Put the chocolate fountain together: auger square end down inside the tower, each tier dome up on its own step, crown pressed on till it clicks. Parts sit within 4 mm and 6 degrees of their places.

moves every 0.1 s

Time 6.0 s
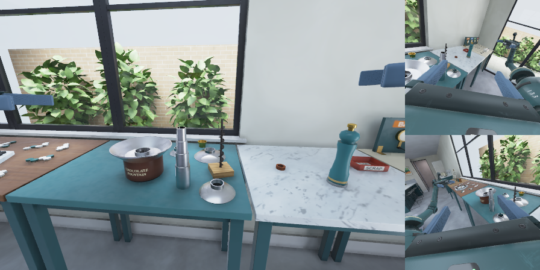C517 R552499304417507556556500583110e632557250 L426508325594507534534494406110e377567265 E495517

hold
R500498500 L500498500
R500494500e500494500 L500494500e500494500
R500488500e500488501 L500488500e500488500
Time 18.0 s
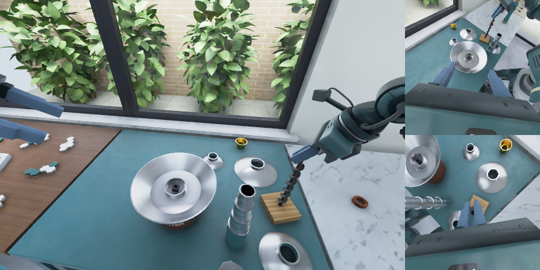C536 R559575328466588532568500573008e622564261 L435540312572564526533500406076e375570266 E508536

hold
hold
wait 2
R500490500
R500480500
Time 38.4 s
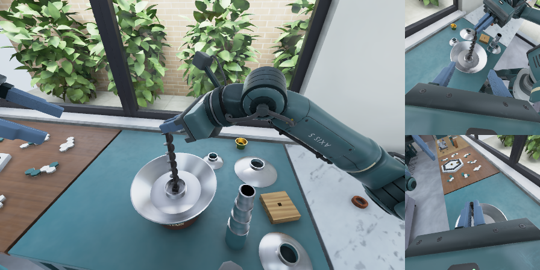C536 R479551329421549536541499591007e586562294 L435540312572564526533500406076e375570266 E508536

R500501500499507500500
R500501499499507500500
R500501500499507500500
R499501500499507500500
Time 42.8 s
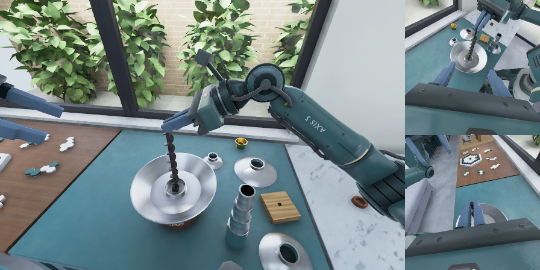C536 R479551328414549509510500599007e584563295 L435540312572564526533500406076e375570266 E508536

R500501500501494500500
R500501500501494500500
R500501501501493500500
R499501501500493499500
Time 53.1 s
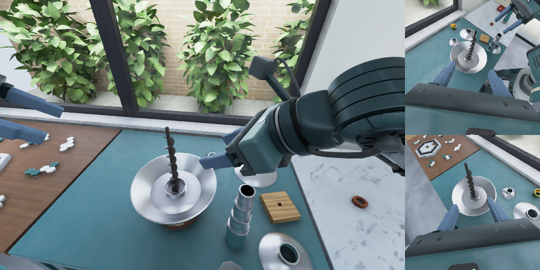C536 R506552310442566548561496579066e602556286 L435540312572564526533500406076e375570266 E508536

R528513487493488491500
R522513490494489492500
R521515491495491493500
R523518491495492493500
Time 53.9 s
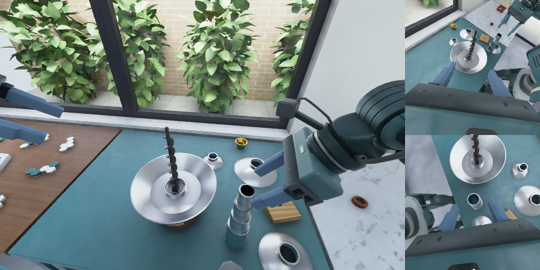C536 R527569301449584519533499594066e617561271 L435540312572564526533500406076e375570266 E508536

R506509497498497498500
hold
R500500500
hold
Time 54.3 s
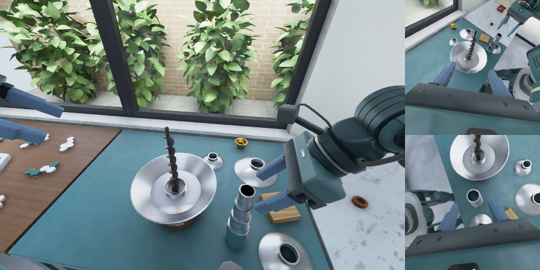C536 R528571300450585517532500595066e617562270 L435540312572564526533500406076e375570266 E508536

hold
hold
R495506503
R490513506
R487518507
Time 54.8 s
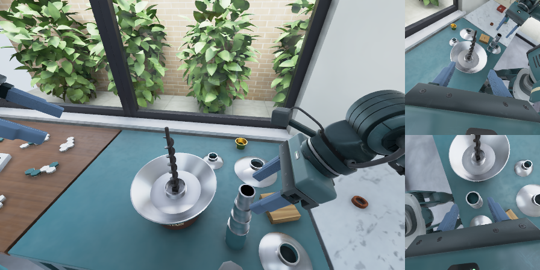C536 R526573302450585517532500595066e616563271 L435540312572564526533500406076e375570266 E508536

R487518506
R489516504
R491513503
hold
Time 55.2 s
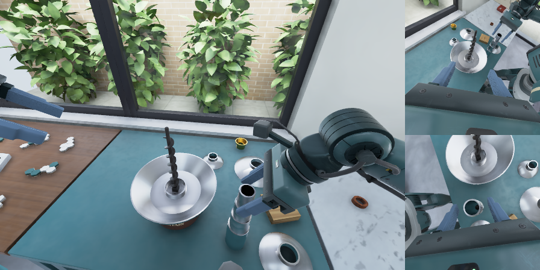C536 R521580304450585517532500595066e613567273 L435540312572564526533500406076e375570266 E508536

R499502501
R500500500
R500500500500500500460
R500500500500500500460
R500500500500500500460
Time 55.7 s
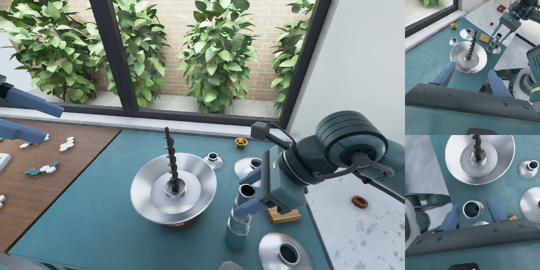C536 R521581304450585517532500595061e613567273 L435540312572564526533500406076e375570266 E508536

R500500500500500500460
R500500500500500500460
R500500500500500500461
hold
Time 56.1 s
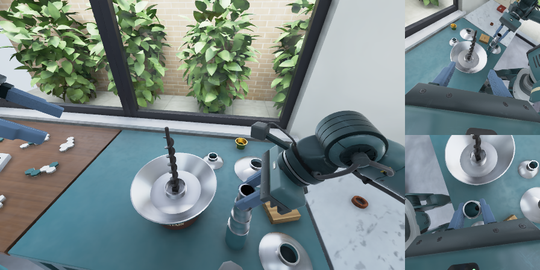C536 R521581304450585517532500595034e613567273 L435540312572564526533500406076e375570266 E508536

hold
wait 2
R500489500
R500476500
R499460501
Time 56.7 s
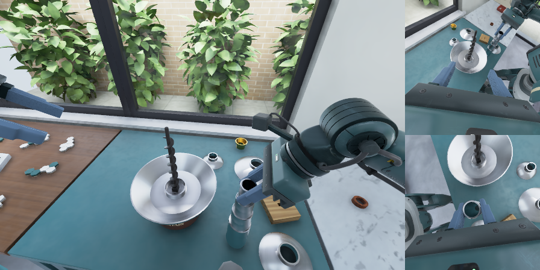C536 R521574304450585517532500595034e612565275 L435540312572564526533500406076e375570266 E508536

R499449502501501499500
R496443504
R493444505
R489445507501501501500
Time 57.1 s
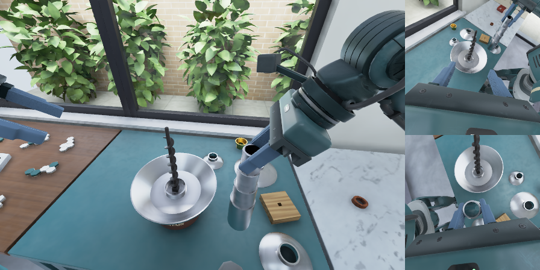C536 R519552305451586517533500595034e606552284 L435540312572564526533500406076e375570266 E508536

R486446509501502501500
R482447511
R480448512500502500500
R479449512e474455509
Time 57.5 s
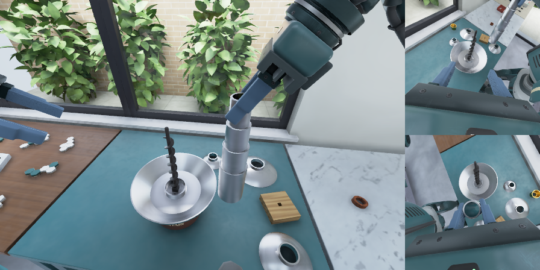C536 R511529309452586518535500594034e595535292 L435540312572564526533500406076e375570266 E508536

R479449513501502501500e478452502
R479449513e475455500
R478449514501502501500
R474452516501502500500
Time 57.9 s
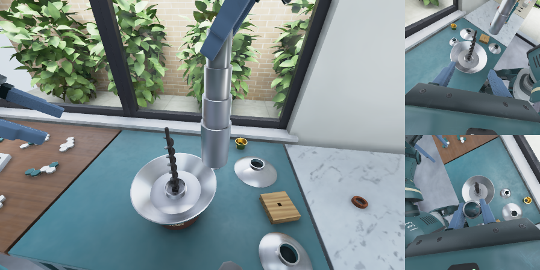C536 R502509315452586519537500593034e583516293 L435540312572564526533500406076e375570266 E508536

R471456518501503500500e462461494
R466465520501502501500e462464491
R463474522e459472491
R462488523501502501500
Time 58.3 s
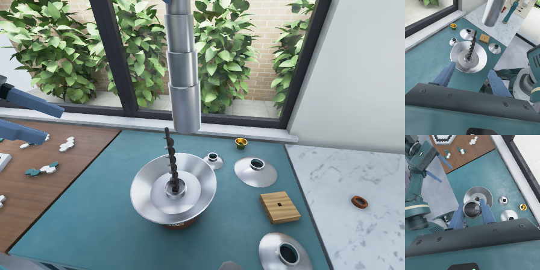C536 R487496323452586520538500592034e566501290 L435540312572564526533500406076e375570266 E508536

R465500522
R475507516
R486509509
R495506504
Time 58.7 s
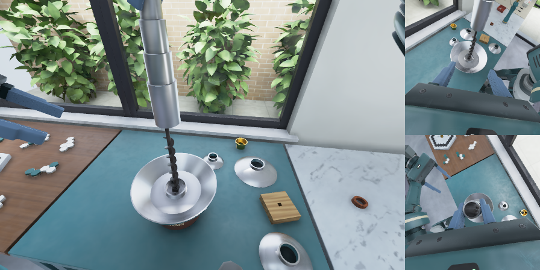C536 R478499329452585521540500592034e555500290 L435540312572564526533500406076e375570266 E508536

hold
R500500500
hold
hold
hold
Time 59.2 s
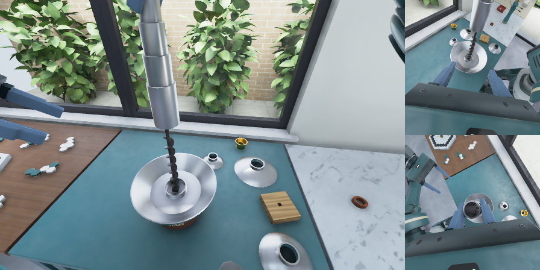C536 R477499329452585521540500592034e555501290 L435540312572564526533500406076e375570266 E508536

R499503498
R498508496
R498513497
R500515499
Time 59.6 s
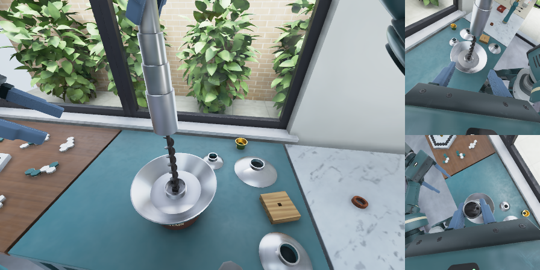C536 R477502328452585521540500592034e557503291 L435540312572564526533500406076e375570266 E508536

R501513500
R501510500
R500504499
R500501499
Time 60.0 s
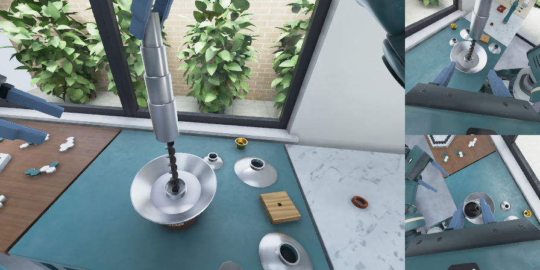C536 R477507328452585521540500592034e559506293 L435540312572564526533500406076e375570266 E508536

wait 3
R500499500
R499501500
R498503500
R499504500
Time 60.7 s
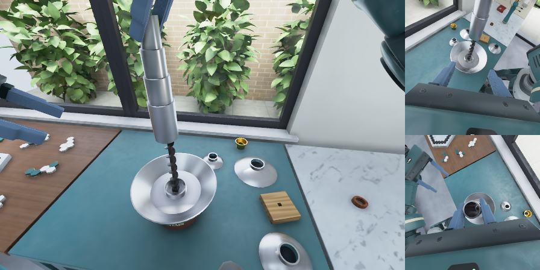C536 R476508328452585521540500592034e559506293 L435540312572564526533500406076e375570266 E508536

R500504500
R501504501
R502503501
R502503501
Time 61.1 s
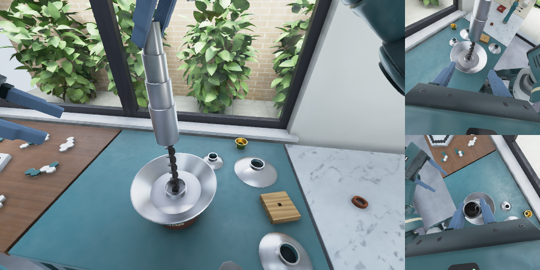C536 R477510329452585521540500592034e560507294 L435540312572564526533500406076e375570266 E508536

R502504500
R502504499
R502504498
R501503497
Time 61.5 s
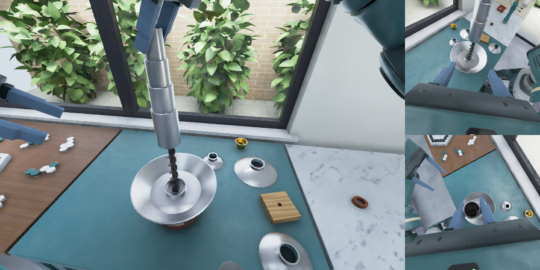C536 R477512328452585521540500592034e561509294 L435540312572564526533500406076e375570266 E508536

R500503497
R500503498
R500503499
hold
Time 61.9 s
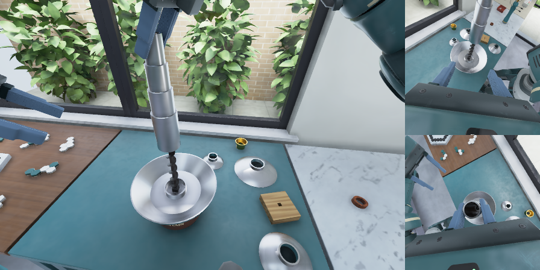C536 R477514328452585521540499592034e562510295 L435540312572564526533500406076e375570266 E508536

hold
hold
R500506500
R499513500
R499518501
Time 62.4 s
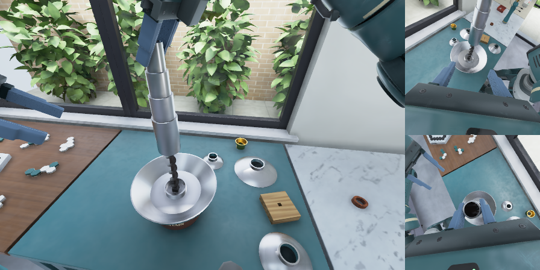C536 R477517328452585521540499592034e563511295 L435540312572564526533500406076e375570266 E508536

R500519500
R500525500
R500532500
R501541499
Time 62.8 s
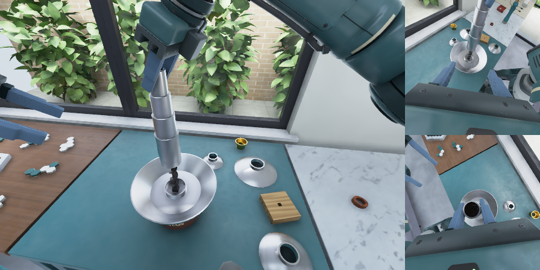C536 R477530328452585522540499592034e567518298 L435540312572564526533500406076e375570266 E508536

R501546498
R501546499499499499500
R500541499
R500530499
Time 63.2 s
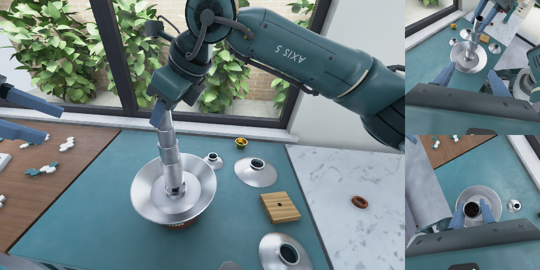C536 R477548328452585522539499592034e571528300 L435540312572564526533500406076e375570266 E508536

R501519499
R501509500
hold
hold
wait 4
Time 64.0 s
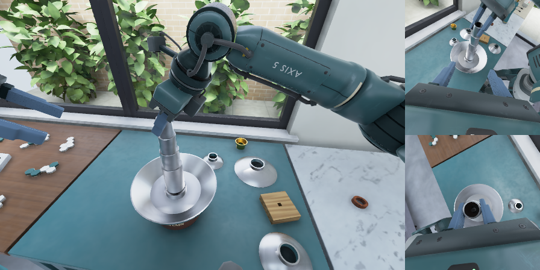C536 R477552328452585521539499592034e572531300 L435540312572564526533500406076e375570266 E508536

R500498499
hold
hold
R501499499499500500500
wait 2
R500503501
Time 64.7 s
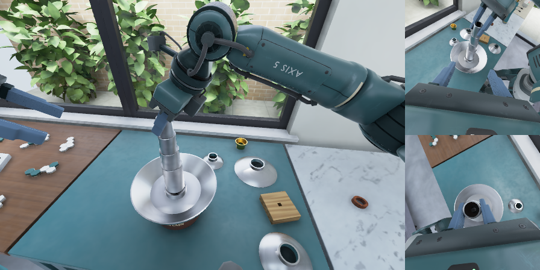C536 R477552328452585521539499592034e572531300 L435540312572564526533500406076e375570266 E508536

R500507502
R500510502
R500511501
R500514500
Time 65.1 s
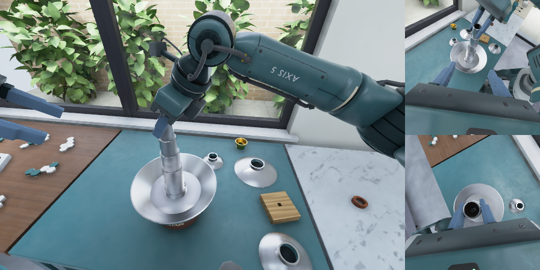C536 R477554329452585521539500592034e572533300 L435540312572564526533500406076e375570266 E508536

R500518500
hold
hold
hold
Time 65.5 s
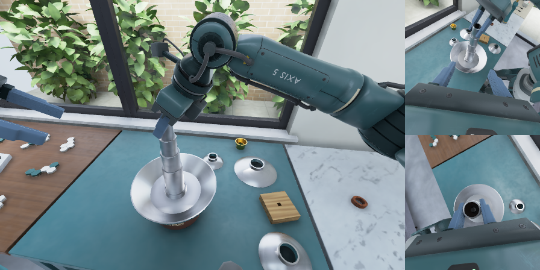C536 R477554329451584521539500592034e573533301 L435540312572564526533500406076e375570266 E508536

R499511500
R499504501
R499498500
R500493500
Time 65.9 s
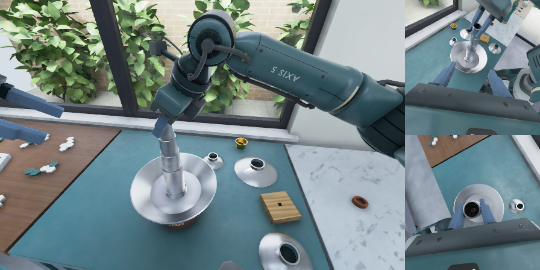C536 R477553329452585521539500592034e572532300 L435540312572564525533500406076e375570266 E508536

R501491499
hold
hold
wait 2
R500500500
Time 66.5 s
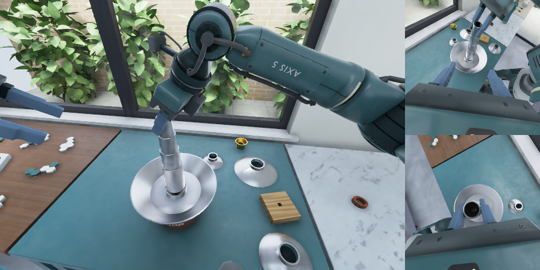C536 R477552329452585521539500592034e572531300 L435540312572564526533500406076e375570266 E508536

R499501502
R499502502
R499503501
R500505500
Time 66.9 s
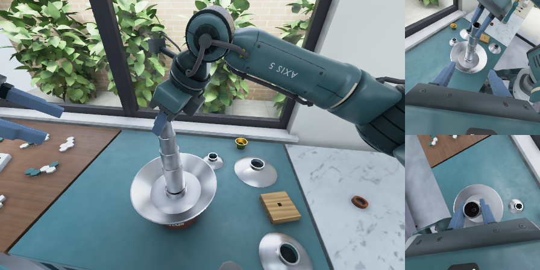C536 R476553330452585520539500592034e571532300 L435540312572564526533500406076e375570266 E508536

R500505500
R501505500
R501505500
R501505499
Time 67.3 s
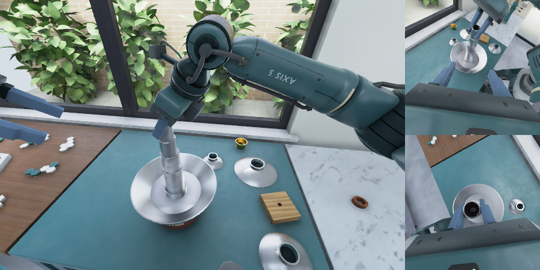C536 R476555330452585521539500592034e572533300 L435540312572564526533500406076e375570266 E508536

R500505499
R500505500
R500505500
R500505499
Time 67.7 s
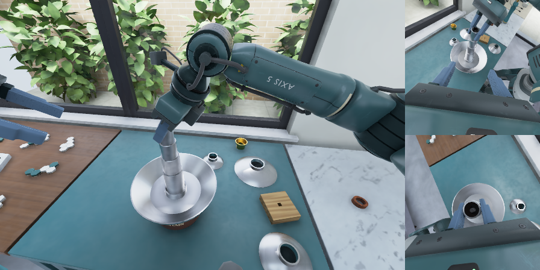C536 R476558330452585521539500592034e572535300 L435540312572564526533500406076e375570266 E508536

R501505499
R500499500
hold
hold
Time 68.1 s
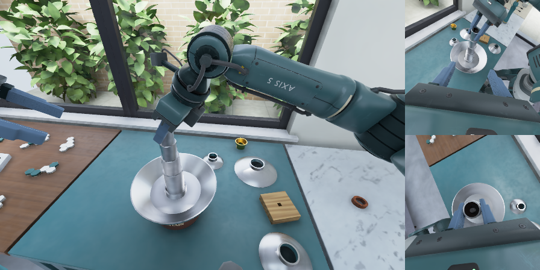C536 R476558329452585521539500592034e572535300 L435540312572564526533500406076e375570266 E508536

hold
hold
hold
R501500500
R501502500
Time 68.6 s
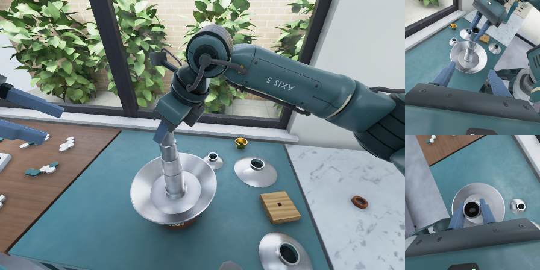C536 R476558330452585521539500592034e572535300 L435540312572564526533500406076e375570266 E508536

R500504500
R500499500
hold
hold
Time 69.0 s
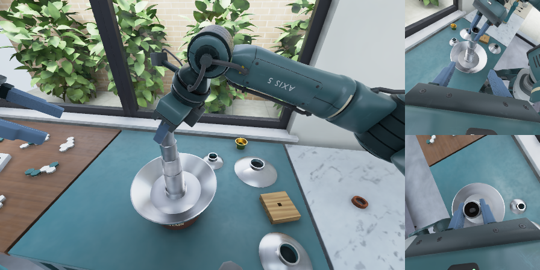C536 R476558330452585521539500592034e573535300 L435540312572564526533500406076e375570266 E508536

hold
hold
hold
R500500500500500500522
hold
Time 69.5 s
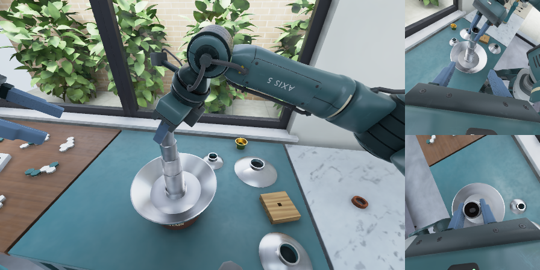C536 R476558330452585521539500592034e572535300 L435540312572564526533500406076e375570266 E508536

hold
hold
hold
hold
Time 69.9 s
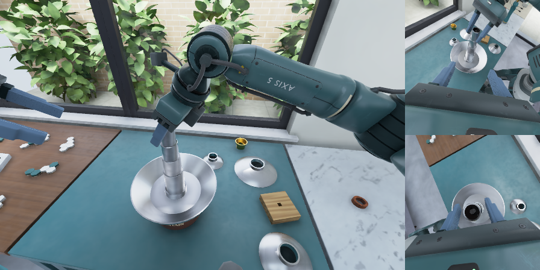C536 R476558330452585521539500592056e572535300 L435540312572564526533500406076e375570266 E508536

hold
hold
R501498499
R506489497
R512480495
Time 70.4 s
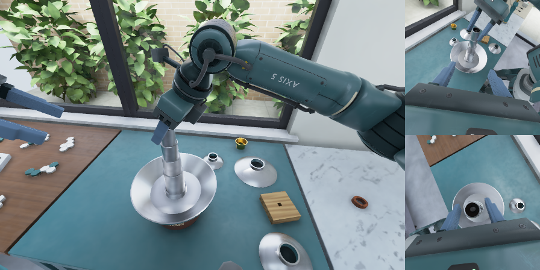C536 R478555329452585521539500592056e573534300 L435540312572564526533500406076e375570266 E508536

R519476494
R523480495501501500529
R525496498501503501500
R526515502501504502500
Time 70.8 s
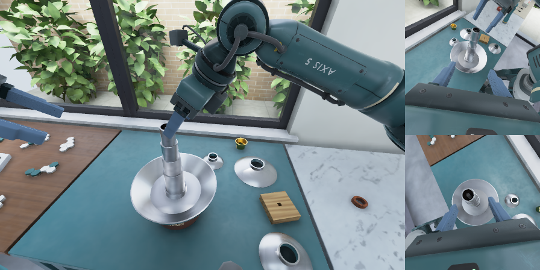C536 R488550327452584523542499591075e581531298 L435540312572564526533500406076e375570266 E508536

R529532506502505503500
R532542508502505503500
R534546509502506503500
R534546510502506503500
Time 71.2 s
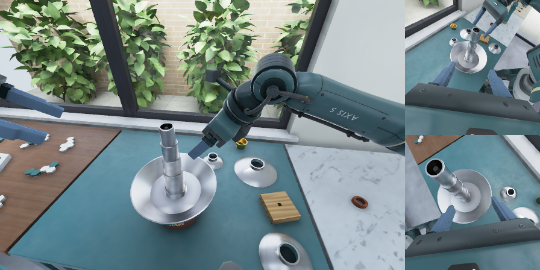C536 R501567331450581530549498587085e595543292 L435540312572564526533500406076e375570266 E508536

R535544511502506503500
R537541513502506503500
R539539516503507504500
R541537518503507504500
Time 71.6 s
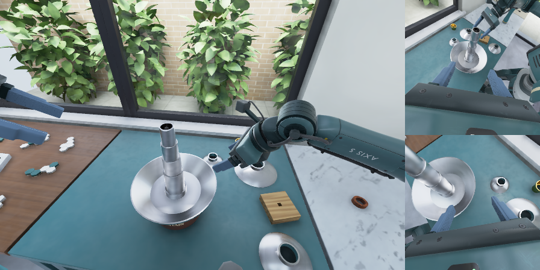C536 R517585337449577538557498582085e608555282 L435540312572564526533500406076e375570266 E508536

R542535520504508504500
R543533522504509505500
R543531523504510505500
R544529524504510505500
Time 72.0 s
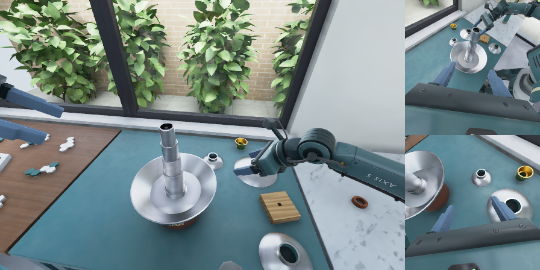C536 R533597345449572547566498575085e617562269 L435540312572564526533500406076e375570266 E508536

R545528524504510505500
R545527525504510505500e509507482
R542524524504510504500e506505487
R538521522504509504500
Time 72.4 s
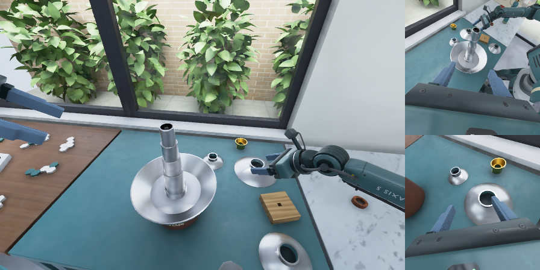C536 R553609357452565559577499564085e621566262 L435540312572564526533500406076e375570266 E508536

R529515516503506503500
R519510510502504502500
R508504505
hold
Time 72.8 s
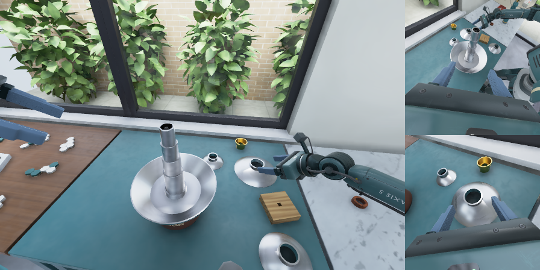C536 R560613360453562563580500560085e621568260 L435540312572564526533500406076e375570266 E508536

R500500501
R500500500
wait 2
R499501501
R495504507
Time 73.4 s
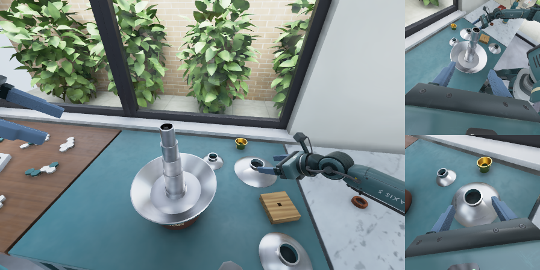C536 R560613361453562563580500560085e621568260 L435540312572564526533500406076e375570266 E508536

R490508513
R487511517
R487513517
R489512515
